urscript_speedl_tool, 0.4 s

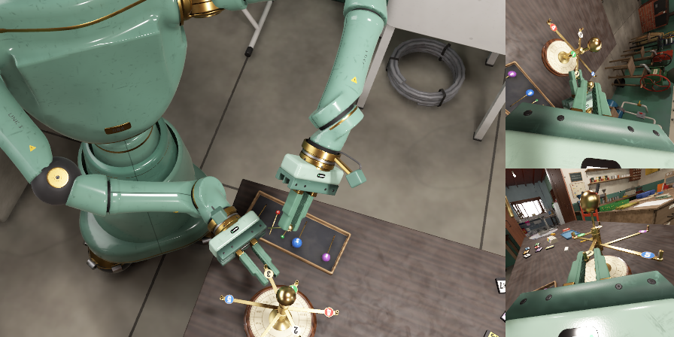R 47 1074 344, 63 5 -78, -78 0 -63, 17. L 81 948 401, -35 66 -66, -78 -60 -18, 12. Camera 1185, 1 88 47, 100 -2 0

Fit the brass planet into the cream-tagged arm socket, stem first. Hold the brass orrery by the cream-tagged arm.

speedl(in_tool([0.000, 0.000, 0.000, 0.00, 0.00, 0.00]), a=5) # right
rq_move(255) # right
speedl(in_tool([0.004, 0.025, 0.037, -0.09, 0.10, 0.73]), a=5) # left
rq_move(255) # left
